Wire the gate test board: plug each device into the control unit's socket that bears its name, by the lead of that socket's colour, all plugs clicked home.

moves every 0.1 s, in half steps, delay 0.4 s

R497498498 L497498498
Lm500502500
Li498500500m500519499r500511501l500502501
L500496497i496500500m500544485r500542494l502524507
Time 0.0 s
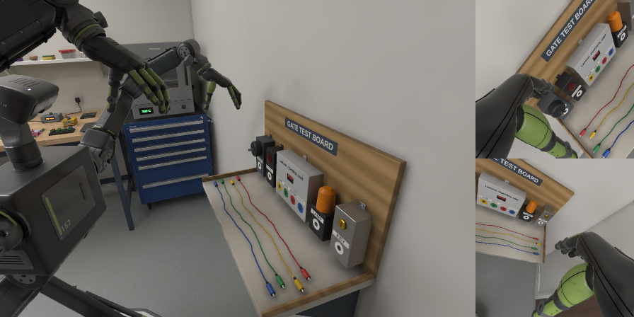C525 R447531383500600500600500494096t515488623i521606624m504606625r487607622l472604602e395518321 L484556483500600500400500506096t515512623i521394624m504394625r487393622l472396602e394537507

Li495500500m501555462r502563467l506554496
Lm502540457r503550448l507561468
Li498500500m502517470l505538455
Lm501504488l501511465
Lm500501494l500500486
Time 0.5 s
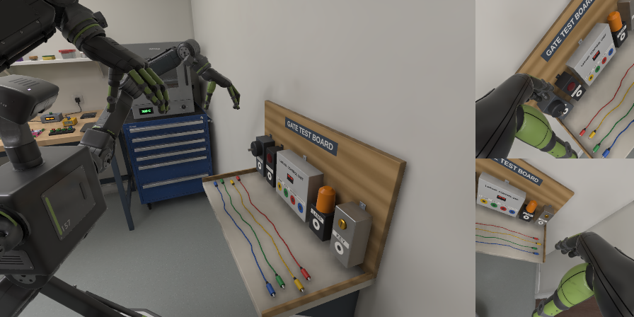C525 R447531383500600500600500494096t515488623i521606624m504606625r487607622l472604602e395518321 L484556483500600500400500506091t515512623i519394624m504417622r487411622l472403606e394537507

Lm500500495r500500498l501500496
Rm500498500 Lr500499496l501499497
Ri498500500m500481499r500489501l500498501 Lr500500498l501500498
Ri496500500m500456485r500458494l502476507 Lr500500498l500499499
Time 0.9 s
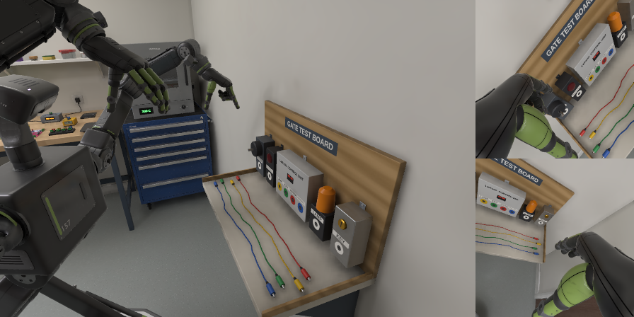C525 R447531383500600500600500494096t515488623i521606624m504606625r487607622l472604602e395518321 L484556483500600500400500506071t515512623i516395624m506456579r490460571l479463566e394537507

Ri495500500m502445462r502437467l506446496 Lr500500498l500499499
Rm502460457r503450448l507439468
Ri498500500m502483470l505462455
Rm501496487l501489465
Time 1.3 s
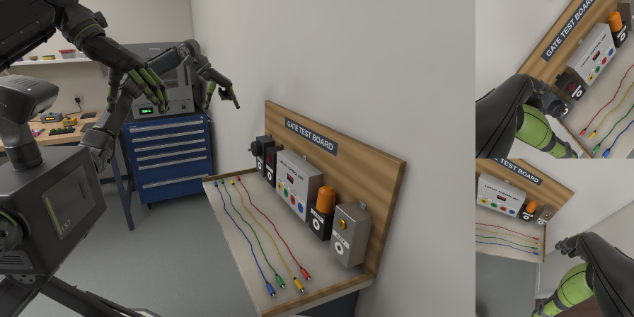C525 R447531383500600500600500494096t515488623i521606624m504600625r487604622l472604603e395518321 L484556483500600500400500506072t515512623i515394624m506456574r490460568l479462561e394537507

Rm500499494l500501487
Rm500500495r500501495l501500495
R500494497l501501496 L497494498
R500482497r500500498l501500498e500484500 L497480498e499484502
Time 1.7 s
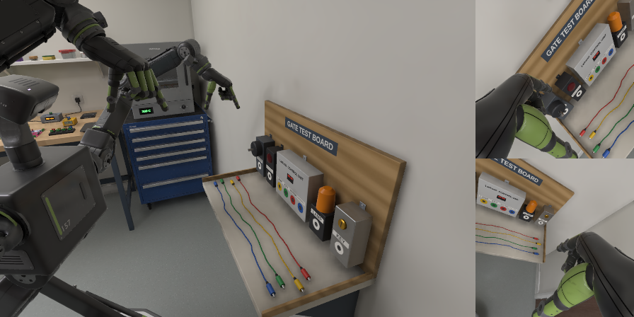C525 R447531383500600500600500494071t515488623i516604624m506544582r490540575l479538577e395518321 L484556483500600500400500506072t515512623i515394624m506456574r490460566l479461560e394537507

R497466498r500500499l500501499e500466500 L498464499e499466502
R497452498e499456502 L500452497e501456498
R498448496e499456504 L498448496e502456497
R500452497e499458504 L497450498e501456498
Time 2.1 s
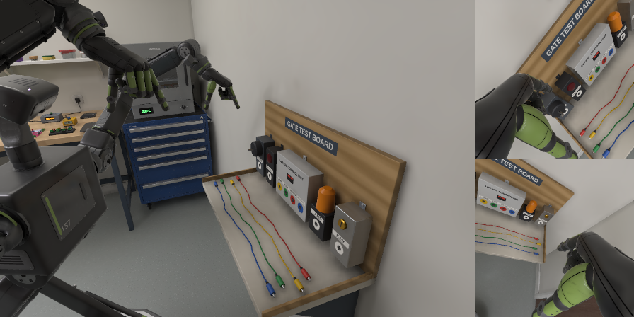C525 R447530383500600500600500494072t515488623i515605624m506544575r490540567l479538561e395518321 L484555483500600500400500506072t515512623i515394624m506456574r490460566l479461560e394537507

R498456499e500458503 L498454499e500458500
R497458498e500458500 L498456499e500460500
R497458498e500460500 L497456498e500460500
R497460498e500460500 L497458498e499460502
